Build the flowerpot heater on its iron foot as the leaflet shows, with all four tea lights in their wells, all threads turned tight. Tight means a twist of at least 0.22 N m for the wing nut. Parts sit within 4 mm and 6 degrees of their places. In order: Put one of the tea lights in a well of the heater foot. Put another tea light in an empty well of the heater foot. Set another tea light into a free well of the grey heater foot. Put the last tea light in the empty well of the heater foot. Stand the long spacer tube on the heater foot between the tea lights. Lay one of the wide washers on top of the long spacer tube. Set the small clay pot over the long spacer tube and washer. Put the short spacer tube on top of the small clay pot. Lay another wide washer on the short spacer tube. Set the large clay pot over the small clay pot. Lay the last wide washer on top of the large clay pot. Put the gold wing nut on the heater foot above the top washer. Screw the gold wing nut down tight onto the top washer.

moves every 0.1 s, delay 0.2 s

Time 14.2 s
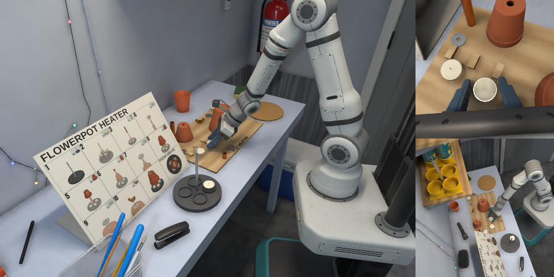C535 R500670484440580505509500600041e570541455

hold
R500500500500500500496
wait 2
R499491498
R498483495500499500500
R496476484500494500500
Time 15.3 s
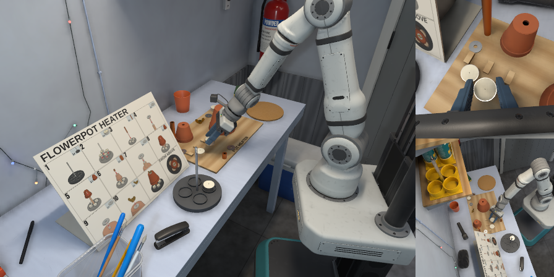C535 R498661476441580499498500600036e576537448

R489489456499471500500
R489496455500471500500
R490502455500471500500
R490507456499471500500
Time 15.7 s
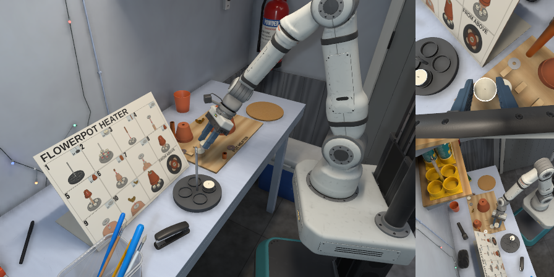C535 R494655458446581476459500591036e578535443

R490510457499471500500
R491512458500472500500
R491512460500475501500
R493511467499484501500
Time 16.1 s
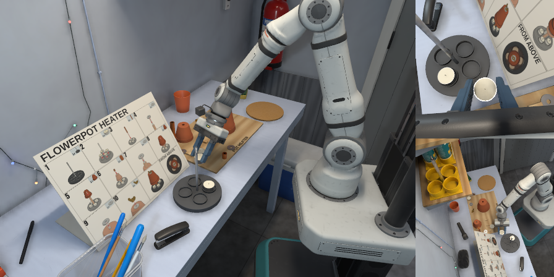C535 R490658440460581457426500568036e570538443

R494508477499492500500
R497504489
R499501496
hold
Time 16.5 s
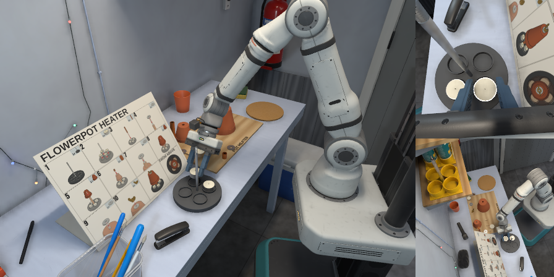C535 R488662428469581449414500551036e561541442

hold
R499505499
R498511498
R498514498
